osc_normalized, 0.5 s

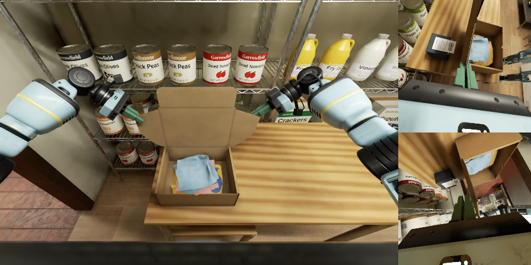R 583 -215 1073, -7 77 -64, -99 -1 10, 3. L 557 225 1073, 0 -70 -71, -100 0 0, 3. Base. Head 0 44. Camera 103 0 1441, 72 0 -69, 0 -100 0

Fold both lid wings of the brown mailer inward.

[-0.023, 0.006, -0.003, 0.000, 0.000, 0.000, 0.88, 0.001, -0.003, -0.001, 0.000, 0.000, 0.000, 1.00, 0.000, 0.000, 0.000, 0.000, 0.000]
